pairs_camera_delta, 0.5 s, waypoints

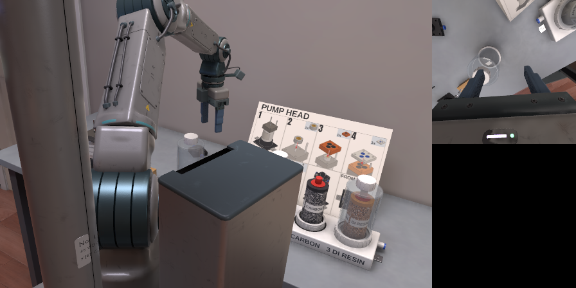R -14 -62 1169, -4 90 43, 51 39 -77, 72. Base. Camera 1497, 6 -90 -44

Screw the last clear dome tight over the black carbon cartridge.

position x=-57 y=-4 z=+38 rotation rx=+0.7 ry=-17.7 rz=-8.6
